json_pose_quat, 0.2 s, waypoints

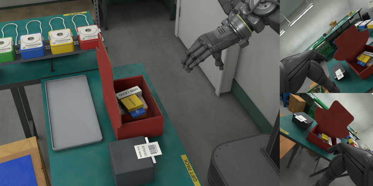R 408 7 155, 3 5 -100, 98 -21 2, 81, tips 13 -17 100, 17 95 102, 3 96 101, -11 97 98, -23 89 85. L 520 188 328, 23 -8 -97, -97 0 -23, 81, tips 13 10 103, 18 -89 104, 3 -90 105, -11 -90 102, -24 -88 86. Base. Camera 878 851 852, -21 -73 -65, -96 29 -1
{"right": {"position": [0.408, 0.007, 0.155], "rotation": [0.008, -0.776, -0.630, -0.026], "gripper": 0.081, "thumb": [0.013, -0.017, 0.100], "index": [0.017, 0.095, 0.102], "middle": [0.003, 0.096, 0.101], "ring": [-0.011, 0.097, 0.098], "little": [-0.023, 0.089, 0.085]}, "left": {"position": [0.520, 0.188, 0.328], "rotation": [0.056, -0.697, 0.706, -0.110], "gripper": 0.081, "thumb": [0.013, 0.010, 0.103], "index": [0.018, -0.089, 0.104], "middle": [0.003, -0.090, 0.105], "ring": [-0.011, -0.090, 0.102], "little": [-0.024, -0.088, 0.086]}, "base": [0.000, 0.000, 0.000]}

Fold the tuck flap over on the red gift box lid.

{"right": {"position": [0.408, 0.008, 0.156], "index": [0.018, 0.098, 0.100], "little": [-0.023, 0.092, 0.082]}, "left": {"position": [0.524, 0.179, 0.330], "rotation": [0.059, -0.694, 0.707, -0.123]}}
